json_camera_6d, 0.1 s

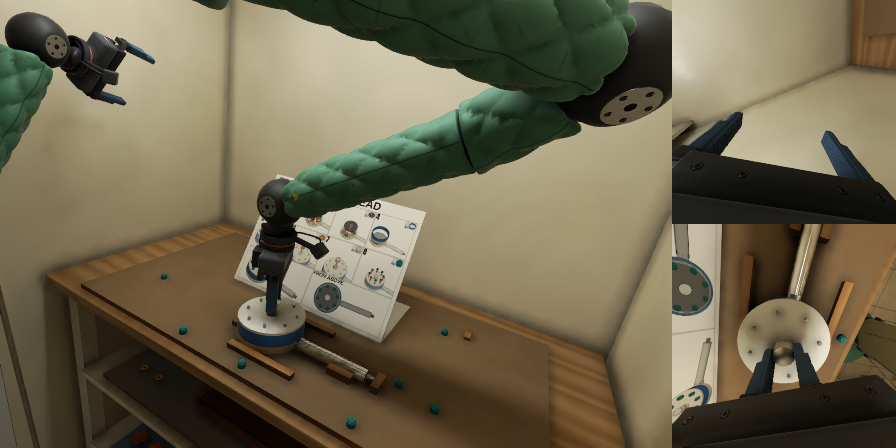R -126 156 737, -13 94 32, -6 31 -95, 27. L -463 -330 837, 25 -6 97, -67 71 22, 110. Base. Camera 486, 12 -94 -32
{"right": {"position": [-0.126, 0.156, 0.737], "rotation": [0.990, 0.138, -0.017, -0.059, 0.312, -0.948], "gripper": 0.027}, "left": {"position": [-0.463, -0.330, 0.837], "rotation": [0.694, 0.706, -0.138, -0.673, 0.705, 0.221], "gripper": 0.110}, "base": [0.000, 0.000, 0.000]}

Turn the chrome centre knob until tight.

{"right": {"position": [-0.126, 0.156, 0.736], "rotation": [0.989, 0.143, -0.027, -0.071, 0.309, -0.949], "gripper": 0.000}, "left": {"position": [-0.463, -0.330, 0.836], "rotation": [0.694, 0.706, -0.139, -0.674, 0.705, 0.221], "gripper": 0.110}, "base": [0.000, 0.000, 0.000]}
